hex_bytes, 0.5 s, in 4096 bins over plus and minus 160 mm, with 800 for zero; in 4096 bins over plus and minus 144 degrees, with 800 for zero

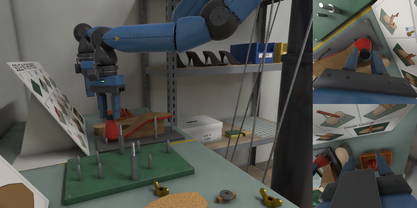R -267 125 821, 0 100 0, -37 0 93, 56. L -150 168 631, 0 100 0, -93 0 36, 36. Base. Camera 1083, -1 21 98, 100 3 0

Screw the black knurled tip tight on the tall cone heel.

8008008008008008006728058058018018034799E6800800800
